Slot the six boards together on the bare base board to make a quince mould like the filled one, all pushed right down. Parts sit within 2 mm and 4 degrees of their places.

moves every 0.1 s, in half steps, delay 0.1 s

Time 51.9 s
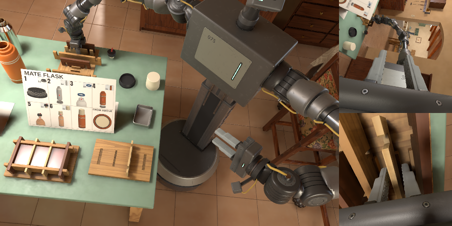C559 R411811521500600500506500600024e454695519 L558672335434524571493404527032e670645306

hold
hold
hold
hold
hold
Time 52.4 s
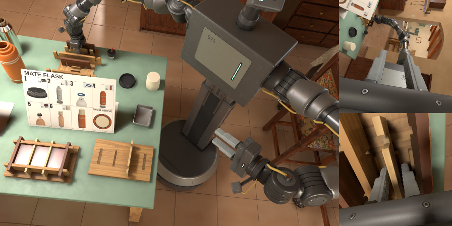C559 R411811522500600500506500600015e454694519 L558672335434524571493404527032e670645306

hold
hold
hold
R500468500
R499434498
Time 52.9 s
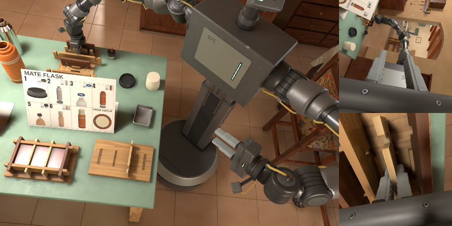C559 R411810521500600500506500600008e455693520 L558672335434524571493404527032e670645306

R499400498
R504386492
R505382473496500500500
R509390448491500499500
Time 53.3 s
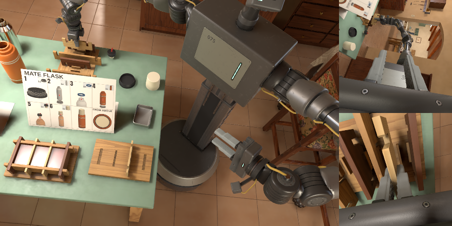C559 R411792520499600500506500600008e458684528 L558672335434524571493404527032e670645306

R510402424484500497500
R513408408477500496500
R516414398470500494500
R519418395466500493500
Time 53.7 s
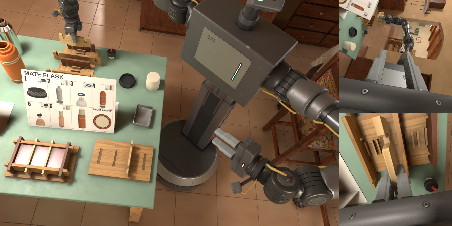C559 R413773506500599489506511599008e463678536 L558672335434524571493404527032e670645306

R521422394470500494500
R522422392477500496500
R522426392482500498500
R524430391486498497500
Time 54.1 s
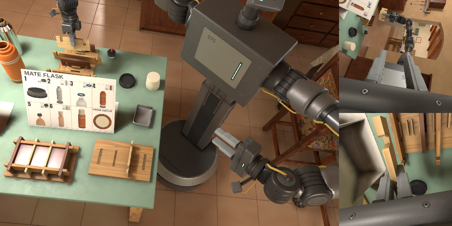C559 R417758486503596471507528596008e465676538 L558672335434524571493404527032e670645306

R528434390489492498500
R530438391490484502500
R532442390492478507500
R535446391495472508500
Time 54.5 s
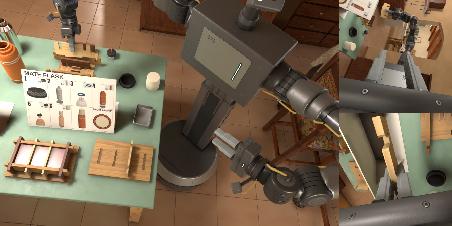C559 R422745465505593465500535594008e462675534 L558672335434524571493404527032e670645306

R540452387497468510500e462482444 Le500500500
R544460388499466509500
R546468387500464513500
R549480390502462512500
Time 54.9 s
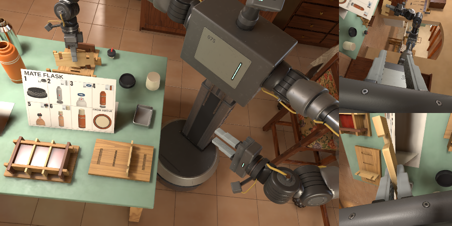C559 R431736441506593465475535590008e453671520 L558672335434524571493404527032e670645306

R551490390502460512500
R552502393502460512500
R554514397505460513500e467486399
R555522401505460513500
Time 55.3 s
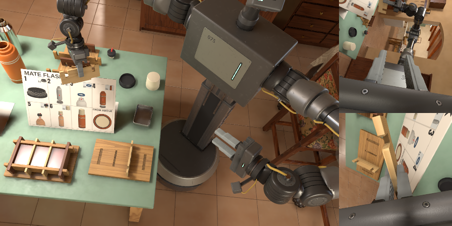C559 R440735422507595468452531582008e447670506 L558672335434524571493404527032e670645306

R555530405507460512500
R556540409507460512500
R554548414507460512500
R553556417509460512500
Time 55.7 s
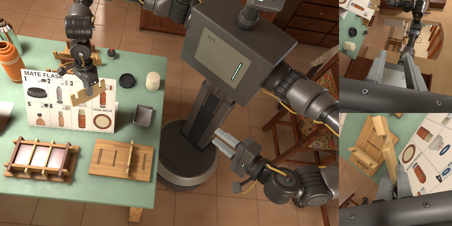C559 R451742404506597475429522567008e442669484 L558672335434524571493404527032e670645306

R552562421508460510500
R550566422510460509500e513520378
R551572424510460511500e518524376
R551576424512460510500e532530371
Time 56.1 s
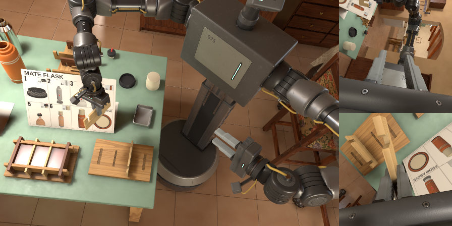C559 R462756386505599484411512543008e444673455 L558671335434524571493404527032e670645306

R551584430515462512500e542540370
R547584432516466509500e552540370
R547590436516468509500e561544382
R544594439513470506500e566550395
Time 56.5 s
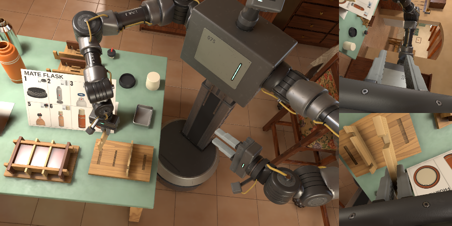C559 R470771374502600494403504524008e451679435 L558672335434524571493404527032e670646306

R538602448508476505500
R530608459505482502500
R516604479
R504592494
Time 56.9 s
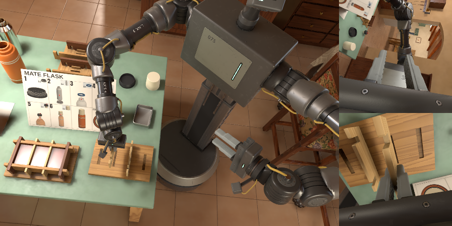C559 R477791365500600501400500509008e464691417 L559672335434524571493404527032e670645306

R498570501
R497550503
R499532503
R498518501
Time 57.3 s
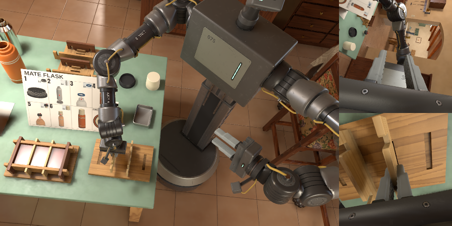C559 R477804365500600500400500508008e469702415 L558672335434524571493404527032e670645306

R502508499
R500502500
hold
hold
hold
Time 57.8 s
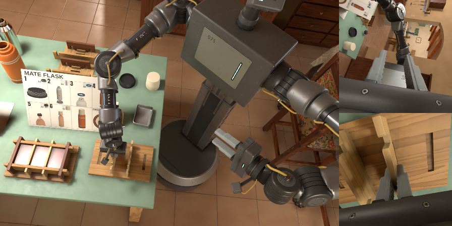C559 R477806364500600500400500508008e470702415 L558672335434524571493404527032e670645306

hold
R500502500
R501504502498500501500
R503508501
R503508501
R503508501
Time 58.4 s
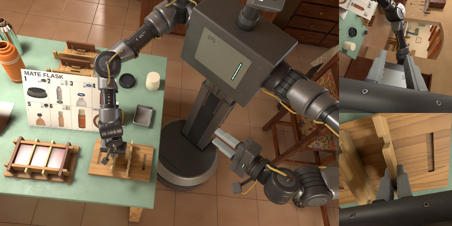C559 R477807364500600499400500508008e470703415 L558672335434524571493404527032e670645306

R501510502
R498508501
R496506501
R496502501
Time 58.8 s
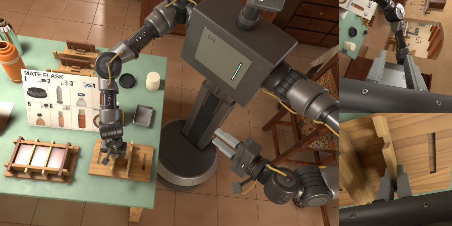C559 R477808365500600500400500508008e470704415 L558672335434524571493404527032e670645306

R497502503
R498502505
R500502504
R500504500
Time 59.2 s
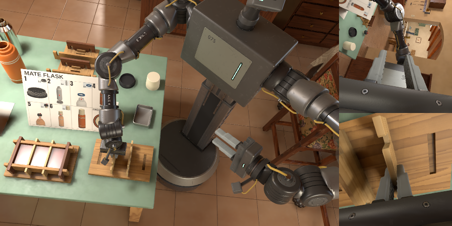C559 R477808365500600499400500508008e470704415 L559672335434524571493404527032e670645306

R499504496
R500506496
hold
R500506500
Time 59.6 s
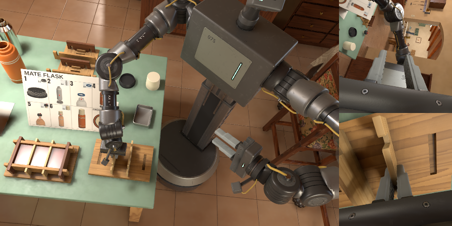C559 R477809365500600500400500508008e471705414 L558672335434524571493404527032e670645306

R500508500
R500510500
R500510500
R500506500
